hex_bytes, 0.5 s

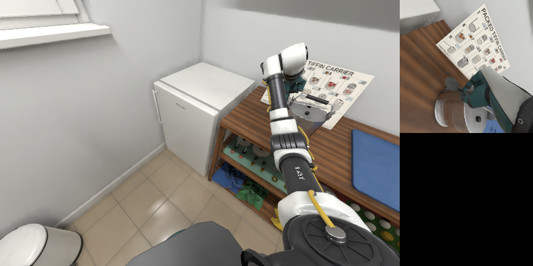R 432 333 547, 24 95 -20, 65 0 76, 0, tips 15 37 125, 17 57 126, 6 45 63, -10 43 55, -22 42 51. Base. Head -25 40. Camera 507, 4 73 68, 100 -6 0

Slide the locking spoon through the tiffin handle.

8117F88177FC73B800FFF800800800800800800800800800800800800800800800800800800800800
